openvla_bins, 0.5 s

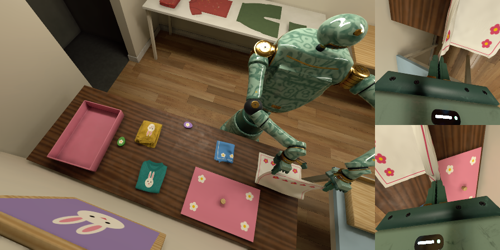R 499 269 925, -18 74 65, -28 60 -75, 2. L 774 358 899, -17 74 65, 27 -60 75, 2. Base. Camera 1124, 5 -42 -90

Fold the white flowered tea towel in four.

136 111 163 125 127 128 6 136 110 163 126 127 128 1 128 128 128
